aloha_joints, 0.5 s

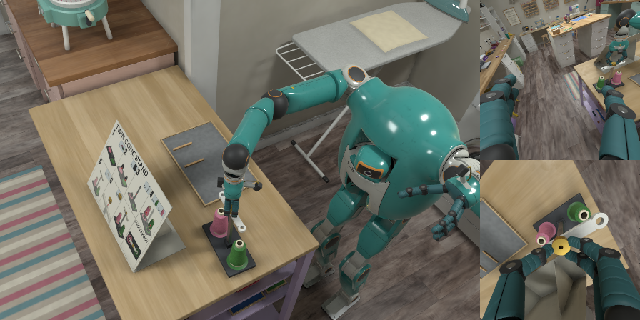R joints 99 30 -64 46 86 -101 -16, 605 -114 1034, -1 -1 -100, 61 79 -2, 18, tips 0 -18 145, 12 19 146, -12 15 145. L joints 32 86 44 138 -89 87 -64, 355 297 1313, 90 -24 -38, -35 -89 -28, 126, tips 0 75 145, 12 -74 147, -12 -74 147. Torso joints 479. Base. Camera 1137 537 2207, -43 -51 -75, -81 58 7
[0.560, 1.507, 0.774, 2.400, -1.559, 1.512, -1.117, 1.00, 0.000, 0.075, 0.145, 0.012, -0.074, 0.147, -0.012, -0.074, 0.147, 1.736, 0.528, -1.112, 0.802, 1.500, -1.757, -0.281, 0.14, 0.000, -0.018, 0.145, 0.012, 0.019, 0.146, -0.012, 0.015, 0.145, 0.479, 0.000, 0.000, 0.000]

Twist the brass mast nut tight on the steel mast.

[0.560, 1.505, 0.776, 2.400, -1.559, 1.514, -1.119, 1.00, 0.000, 0.075, 0.145, 0.012, -0.074, 0.147, -0.012, -0.074, 0.147, 1.726, 0.532, -1.086, 0.828, 1.487, -1.769, 0.850, 0.02, 0.000, -0.009, 0.142, 0.012, 0.011, 0.144, -0.012, 0.012, 0.144, 0.479, 0.000, 0.000, 0.000]
